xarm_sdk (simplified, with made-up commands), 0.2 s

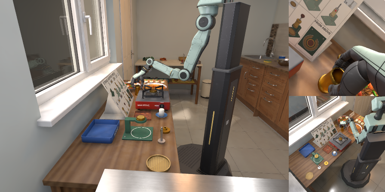R 593 196 74, 0 0 -100, 68 74 0, 41, tips 20 26 148, 31 86 150, 8 87 149, -13 49 72. Base. Camera -546 1249 561, 66 -66 -35, -71 -71 -1
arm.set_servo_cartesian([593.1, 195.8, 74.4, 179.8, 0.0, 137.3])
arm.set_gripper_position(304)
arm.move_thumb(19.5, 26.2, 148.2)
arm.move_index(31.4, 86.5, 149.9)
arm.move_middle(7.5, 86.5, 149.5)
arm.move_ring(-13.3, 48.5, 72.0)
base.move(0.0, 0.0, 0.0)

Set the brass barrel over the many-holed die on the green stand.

arm.set_servo_cartesian([593.2, 196.4, 92.8, 179.8, 0.0, 138.8])
arm.set_gripper_position(197)
arm.move_thumb(21.5, 50.3, 142.2)
arm.move_index(29.9, 74.2, 147.5)
arm.move_middle(7.3, 74.3, 146.1)
arm.move_ring(-13.3, 49.6, 69.4)
